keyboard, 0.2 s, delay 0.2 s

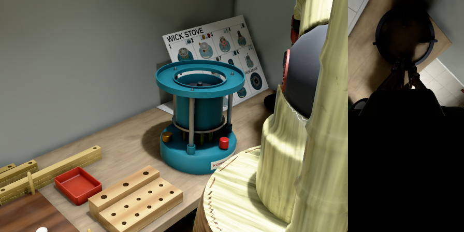R 397 531 1097, 0 100 0, 100 0 0, 5. Camera 564, 0 46 89, 100 1 0

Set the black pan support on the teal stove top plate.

> a11 r43 s11 x5
